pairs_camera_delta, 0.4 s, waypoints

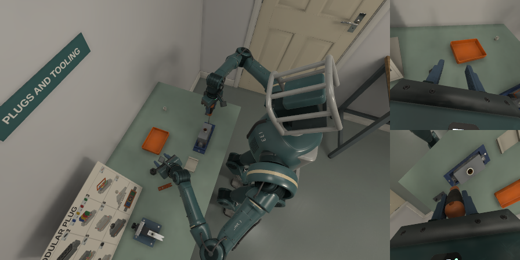R 83 -111 1097, -2 52 86, -70 61 -39, 33. L -172 148 1038, -55 -25 80, 75 -57 34, 50. Base. Camera 1096, 2 -51 -86

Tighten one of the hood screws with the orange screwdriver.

R: position x=+0 y=+2 z=+3 rotation rx=+0.4 ry=-13.8 rz=-23.5 grip=-33 | L: position x=+0 y=+0 z=+0 grip=+1 | base forward=+0 left=+0 turn_left=+0.0
